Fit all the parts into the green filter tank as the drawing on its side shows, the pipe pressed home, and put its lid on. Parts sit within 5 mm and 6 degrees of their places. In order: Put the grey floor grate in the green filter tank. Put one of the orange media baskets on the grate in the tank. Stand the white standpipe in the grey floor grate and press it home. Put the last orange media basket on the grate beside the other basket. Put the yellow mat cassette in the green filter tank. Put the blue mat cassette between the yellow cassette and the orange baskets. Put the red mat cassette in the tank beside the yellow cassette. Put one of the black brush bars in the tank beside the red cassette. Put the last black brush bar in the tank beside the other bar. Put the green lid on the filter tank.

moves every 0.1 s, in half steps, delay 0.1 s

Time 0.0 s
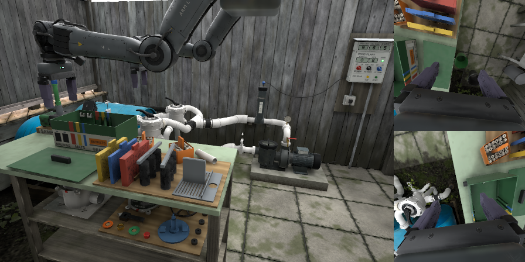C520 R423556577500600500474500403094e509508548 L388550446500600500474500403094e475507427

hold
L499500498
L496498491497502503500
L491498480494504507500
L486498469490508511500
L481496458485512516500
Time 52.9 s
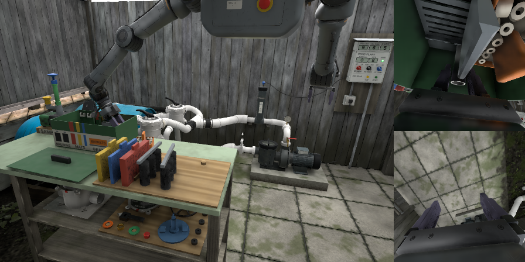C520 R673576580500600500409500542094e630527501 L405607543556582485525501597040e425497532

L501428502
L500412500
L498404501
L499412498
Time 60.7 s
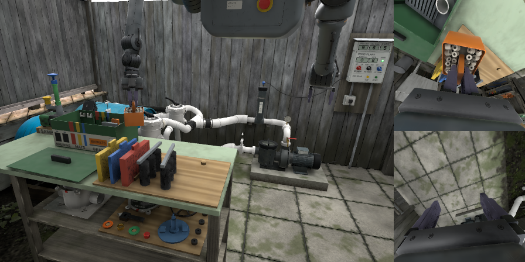C520 R673576580500600500409500542094e630527501 L426571524508594467597501525016e433432564

L459490512500464500500
L455494512500464500500
L450496512498466501500
L449498513501466502500
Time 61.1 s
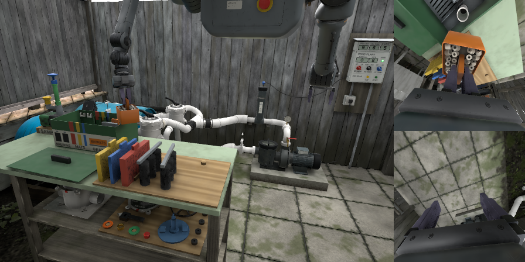C520 R673576581500600500409500542094e630527501 L417569526517594470586500551016e430432561

L447498513501464502500
L447498513500464500500
L448500515500464500500
L448498515501466502500
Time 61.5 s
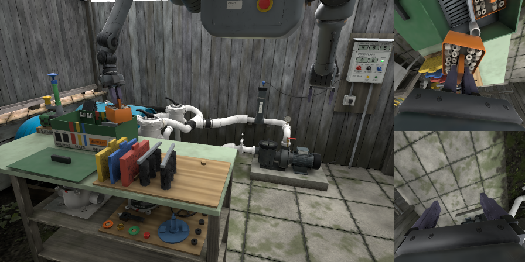C520 R673576580500600500409500542094e630527501 L406569529525594476569501572016e426436556

L446498516501466502500
L445498514500464500500
L447498513500464500500
L451498514500466500500
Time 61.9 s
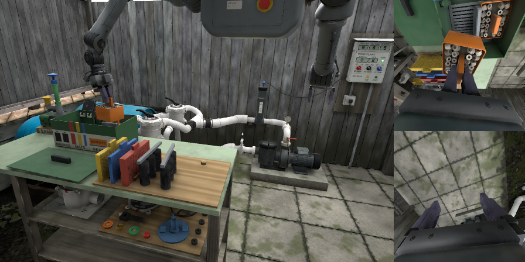C520 R673576581500600500409500542094e630527501 L394569532530594483547500588016e422442551

L455500512500470500500
L467508509501478502500
L480514505501488502500
hold
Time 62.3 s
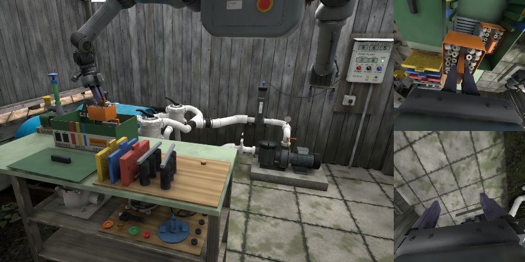C520 R673576580500600500409500542094e630527501 L385570535533594490527500596016e419450547

hold
L498498501500500500500
L498498501
hold
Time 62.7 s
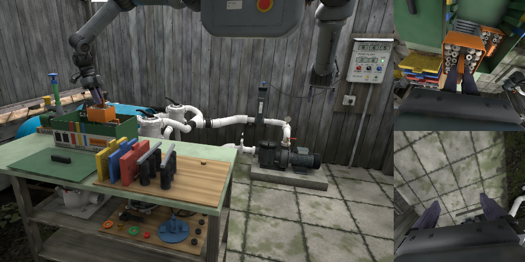C520 R673576581500600500409500542094e630527501 L384572535533594491525500597016e419453546

L498500501
L500514500499500498500
L501532497
L501542497
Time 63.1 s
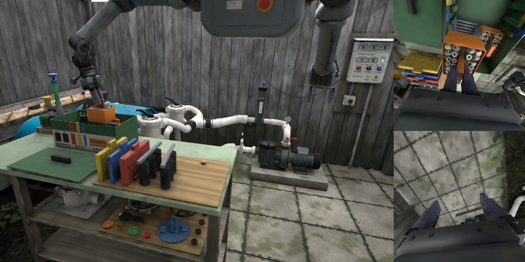C520 R673576581500600500409500542094e630527501 L383573535533594491525500597016e418455546

L498548501
L498558501
L500570500
L499574498
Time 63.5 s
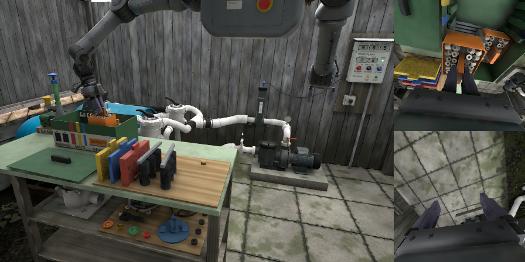C520 R673576581500600500409500542094e630527501 L384584535534594491525500597016e418467543

L497572499
L498556501
L498540501
L496530502500500500500
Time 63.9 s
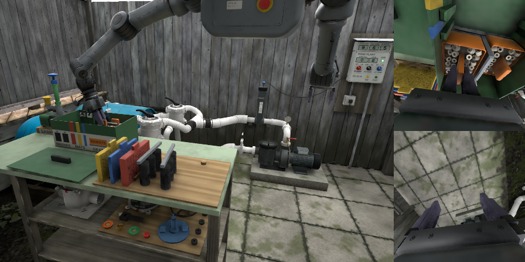C520 R673576580500600500409500542094e630527501 L384600534534594491525501597016e420485535

L497526499
hold
L499502503
hold
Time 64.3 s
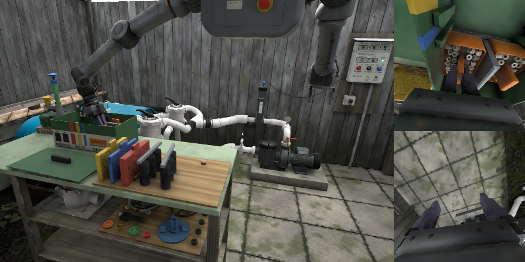C520 R673576580500600500409500542094e630527501 L384606534534594491525501597016e422493529

hold
L499500498500500500510
L497500499500500500509
hold
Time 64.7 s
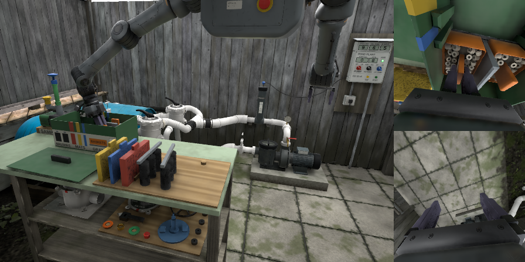C520 R673576581500600500409500542094e630527501 L384606535534594491525501597016e422493529

L500498500
hold
hold
L501498502
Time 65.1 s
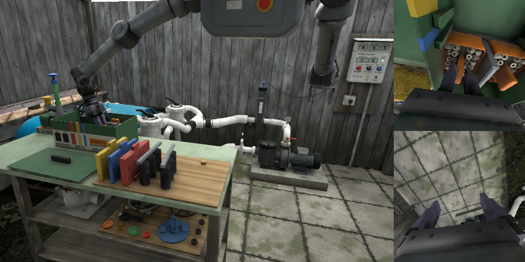C520 R673576581500600500409500542094e630527501 L383605535534594491525501597025e422493528

L501482502
L501458502
L501430497
L504416489500498500509
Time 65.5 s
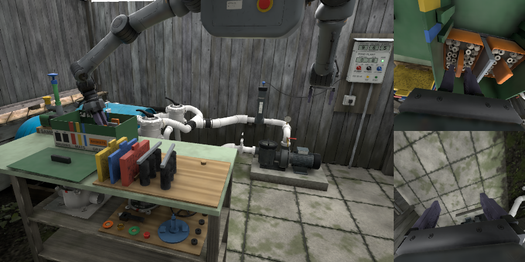C520 R673576580500600500409500542094e630527501 L384599535534594491525501597025e421487533

L510432478498490501500
L519460469497480503500
L524482465495472504500
L521492468494468507500
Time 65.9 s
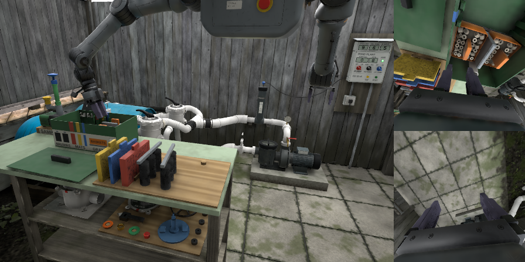C520 R673576581500600500409500542094e630527501 L386587530532594493514502599034e418468543

L520496462494466507500
L523498459494466507500
L525502453495466509500
L524502456497466508500
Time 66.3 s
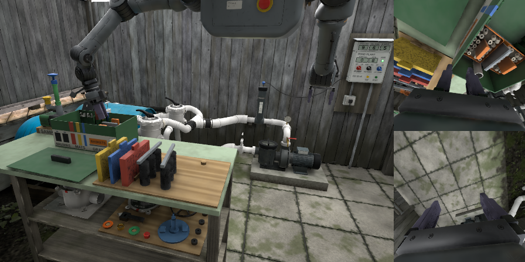C520 R673576580500600500409500542094e630527501 L391586521528596497488506599034e418462544

L524500456496464506500
L526500455494464507500
L526500455495466509500
L523500454495466509500
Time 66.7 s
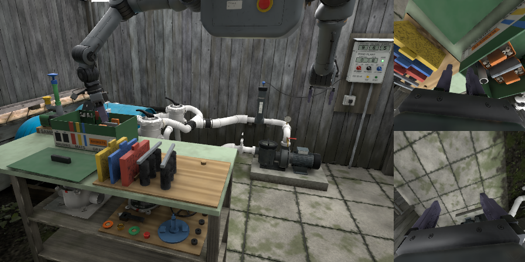C520 R673576581500600500409500542094e630527501 L397586511522598501462508592034e418461544

L523500454494466507500
L523500454496466506500
L526502455497466508500
L525502453495464509500
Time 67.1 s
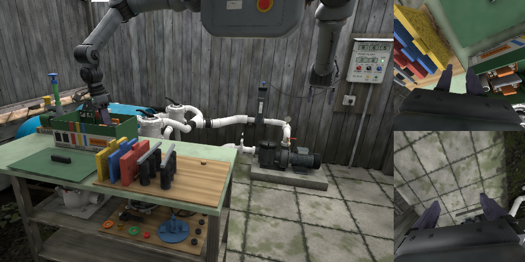C520 R673576581500600500409500542094e630527501 L402586501516599503438507578034e418463543

L525500453494464507500
L523500454496466506500
L525500453496466506500
L525500453495466509500
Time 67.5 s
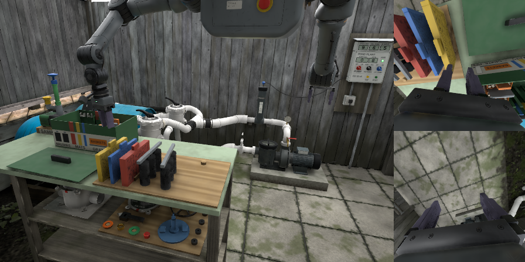C520 R673576581500600500409500542094e630527501 L407586491509600503419506559034e417466541

L523500454495466509500
L523502454494466507500
L520502462496468506500
L516506473496470506500
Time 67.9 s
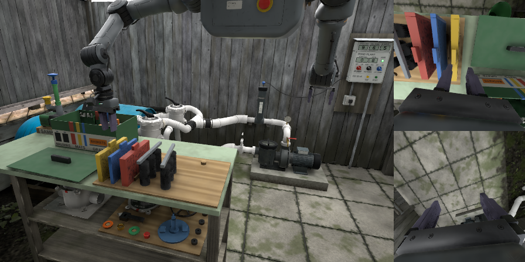C520 R673576580500600500409500542094e630527501 L412586481503600501407502536034e417470538

L511520480498482505500
L510530484
L506522489
hold
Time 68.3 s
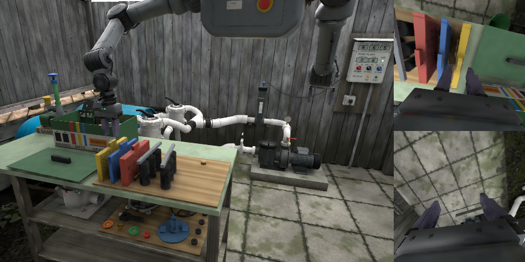C520 R673576580500600500409500542094e630527501 L415591476500600500403500525034e418476536

hold
hold
L501518502
L501534502499500498473
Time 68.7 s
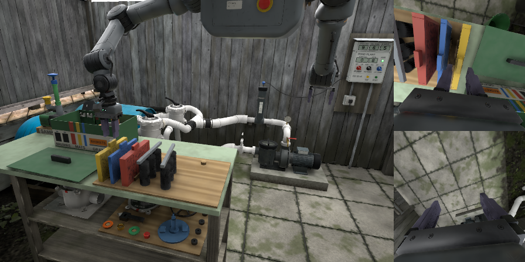C520 R673576581500600500409500542094e630527501 L415591476499600500403500525034e418476535

L503542501
L500538500
L500524500
hold
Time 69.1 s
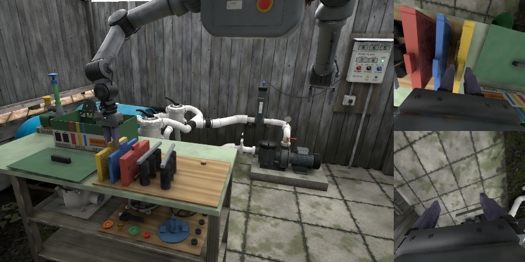C520 R673576580500600500409500542094e630527501 L415600476500600500403501525018e419481533

hold
hold
L500478500
L500454500
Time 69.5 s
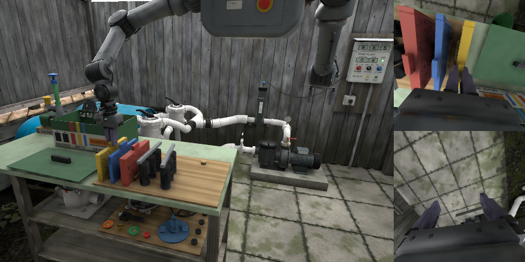C520 R673576580500600500409500542094e630527501 L415600477500600500403501525011e419482533

L497426499
L498406501
L495396504
L491396515
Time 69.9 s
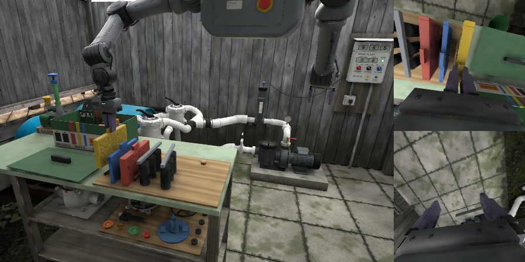C520 R673576581500600500409500542094e630527501 L415582477500600499403500525011e417472537

L477404532
L463418550
L452442568
L444466580
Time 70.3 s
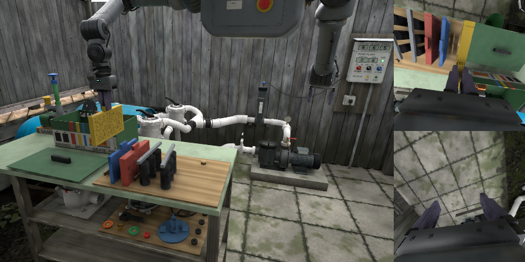C520 R673576581500600500409500542094e630527501 L409563485500600499403500525011e418454545

L439486587
L437496588e516448517
L437498588e514458511
L437500588e512466508
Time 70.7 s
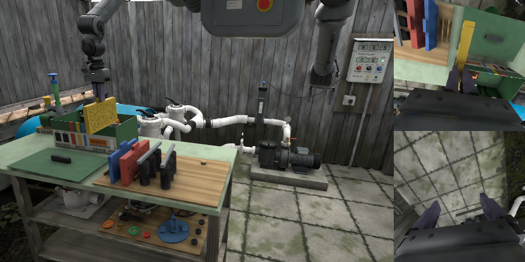C520 R673576581500600500409500542094e630527501 L395560504501600499403501525011e422440551

L437500588
L437498588
L437498588
L437500588
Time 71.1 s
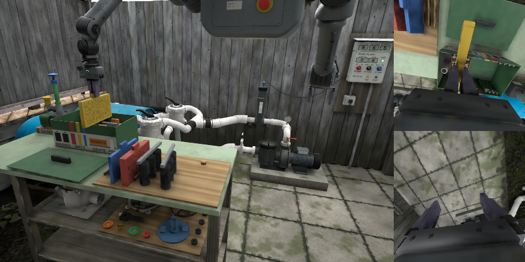C520 R673576580500600500409500542094e630527501 L381560524501600499403501525011e424435552

L437500588
L437500588
L439500587501500502500
L444500580
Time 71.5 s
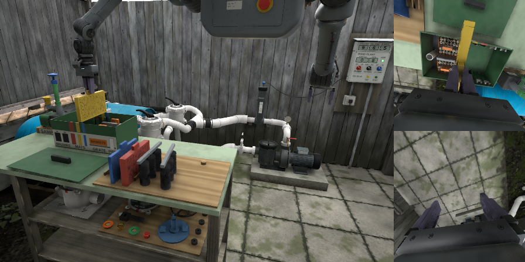C520 R673576581500600500409500542094e630527501 L368560543501600499403501525011e423437551

L459508559
L473516537
L488512517
hold
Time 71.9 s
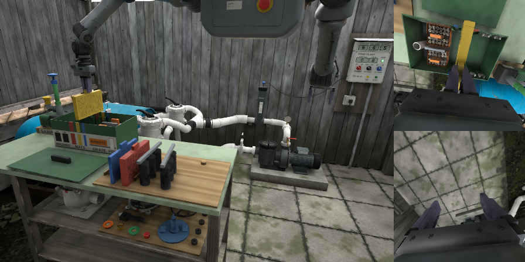C520 R673576580500600500409500542094e630527501 L360562555500600499403500525011e421443550

hold
hold
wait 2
L500510500500498500500
L500524500
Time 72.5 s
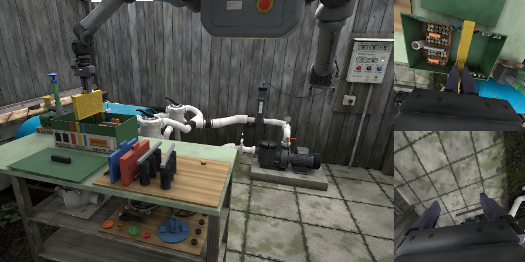C520 R673576581500600500409500542094e630527501 L359562555500600500403500525011e421444550

L502532499
L500534500
L500542500
L500548500
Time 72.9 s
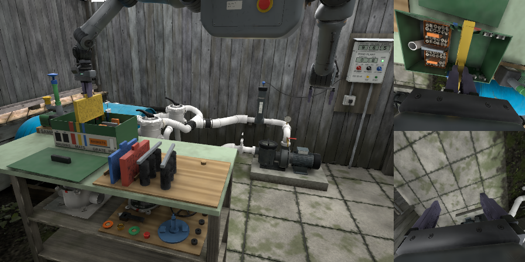C520 R673576581500600500409500542094e630527501 L360569555500600500403500524011e420449549

L500556500
L500564500
L499574498
L500580500
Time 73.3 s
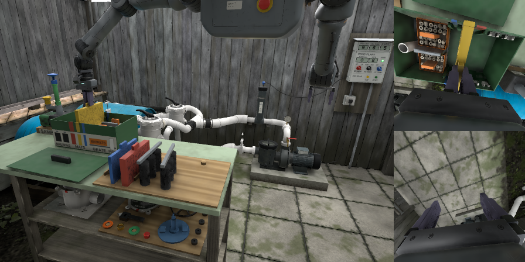C520 R673576581500600500409500542094e630527501 L360581555500600499403500524011e419460546

L500574500
L500560500
L498544501
L498530501
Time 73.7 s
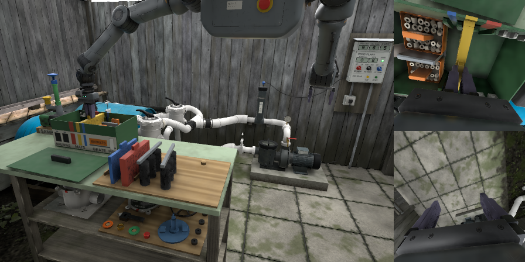C520 R673576580500600500409500542094e630527501 L360597555500600499403500524011e420478541

L499514498
hold
hold
L498500501
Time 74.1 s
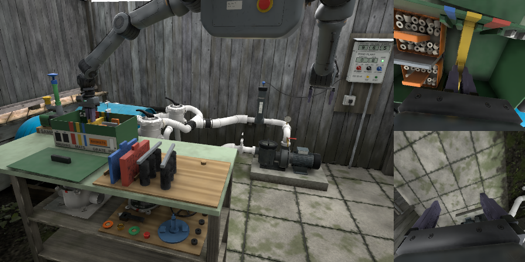C520 R673576581500600500409500542094e630527501 L360601555500600500403500524011e421483539

hold
hold
L500500500500500500510
L500500500500500500508
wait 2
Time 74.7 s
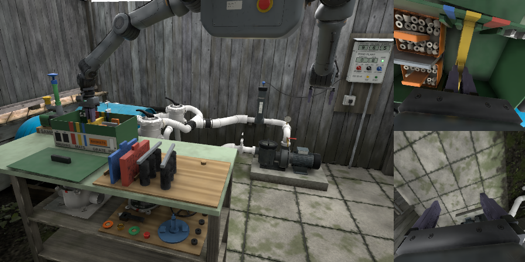C520 R673576581500600500409500542094e630527501 L359602555500600500403500524011e421484539

hold
hold
L500496500
L500480500
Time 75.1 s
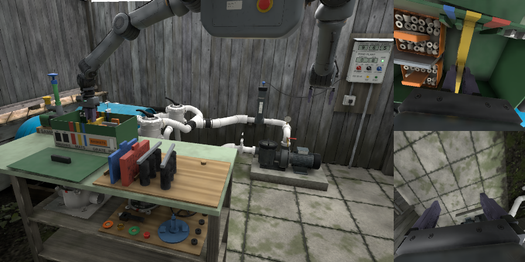C520 R673576581500600500409500542094e630527501 L359602555500600500403500524019e421484539

L499462498
L508440490
L522432472500500500515
L541448450
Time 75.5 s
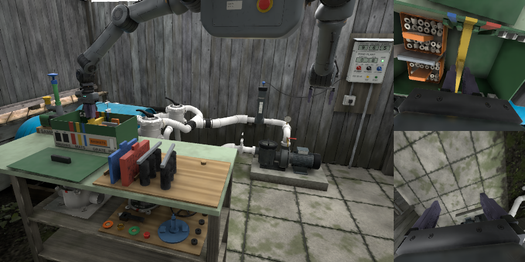C520 R673576581500600500409500542094e630527501 L360594554500600500403500524019e419472543

L558476429
L567494421
L567500421
L565500422
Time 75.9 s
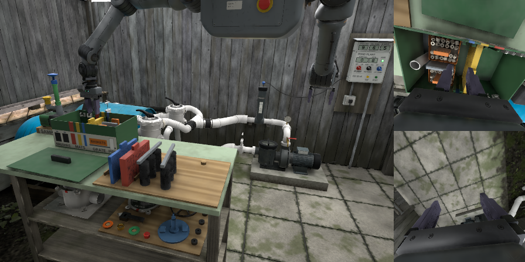C520 R673576580500600500409500542094e630527501 L371586540499600500403499524034e419456547

L565500422
L565502422
L565502422
L565500422
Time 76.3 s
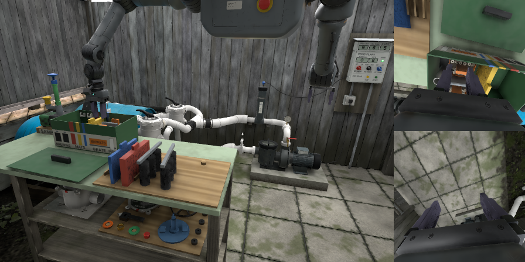C520 R673576581500600500409500542094e630527501 L386586523500600500403500524034e419453548

L565500422
L567500421
L565500422
L565500422
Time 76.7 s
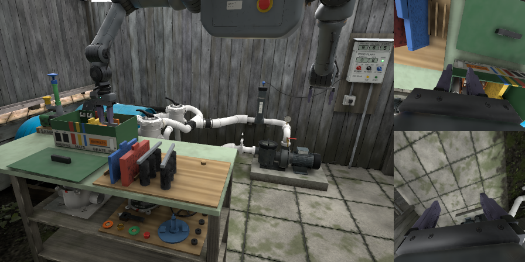C520 R673576580500600500409500542094e630527501 L401586505500600500403500524034e419456546

L565502422500502500500
L565502422
L565500422
L563502425
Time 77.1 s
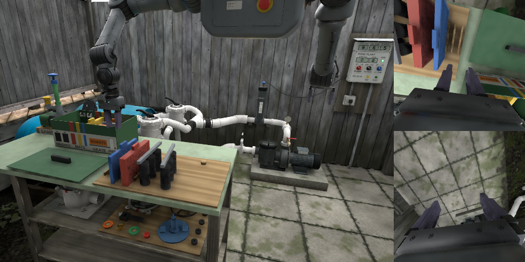C520 R673576581500600500409500542094e630527501 L415587488500600500403500525034e417465541

L555506433
L538520454
L520530476
L506522495
